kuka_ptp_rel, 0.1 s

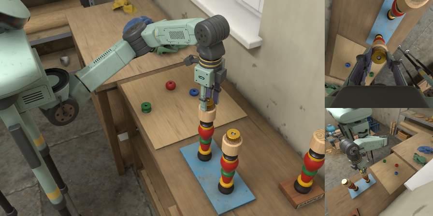R joints -12 108 66 86 72 114 165, 645 -277 289, 0 0 -100, -91 -41 0, 36. Torso joints 596. Base. Camera 217 -881 953, 30 67 -68, 89 -46 -6

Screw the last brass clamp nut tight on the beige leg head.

PTP_REL {A1 0.02, A2 0.16, A3 0.00, A4 -0.09, A5 -0.12, A6 0.03, A7 -0.61}
GRIP(46.4)
